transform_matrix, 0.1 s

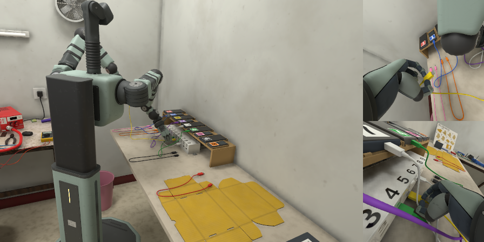R 415 -273 18, 28 -37 -89, -78 -62 1, 0, tips 14 32 89, 16 46 90, 5 37 58, -8 34 52. L 448 19 202, -5 -12 -99, -94 34 0, 2, tips 17 -28 90, 19 -48 92, 5 -38 53, -9 -36 47. Base. Camera -886 -720 647, 90 27 -33, 31 -95 8
right matrix: 0.555 -0.785 0.277 0.415 -0.694 -0.620 -0.366 -0.273 0.459 0.011 -0.888 0.018; gripper: 0.000; thumb: 0.014 0.032 0.089; index: 0.016 0.046 0.090; middle: 0.005 0.037 0.058; ring: -0.008 0.034 0.052
left matrix: -0.341 -0.939 -0.048 0.448 -0.931 0.345 -0.117 0.019 0.127 0.005 -0.992 0.202; gripper: 0.002; thumb: 0.017 -0.028 0.090; index: 0.019 -0.048 0.092; middle: 0.005 -0.038 0.053; ring: -0.009 -0.036 0.047
base: 0.000 0.000 0.000

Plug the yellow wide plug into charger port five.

right matrix: 0.527 -0.806 0.270 0.423 -0.711 -0.592 -0.379 -0.280 0.465 0.007 -0.885 0.019; gripper: 0.001; thumb: 0.015 0.032 0.089; index: 0.016 0.045 0.090; middle: 0.005 0.037 0.056; ring: -0.009 0.034 0.051
left matrix: -0.341 -0.939 -0.049 0.449 -0.932 0.345 -0.116 0.019 0.125 0.006 -0.992 0.201; gripper: 0.000; thumb: 0.019 -0.038 0.085; index: 0.018 -0.038 0.085
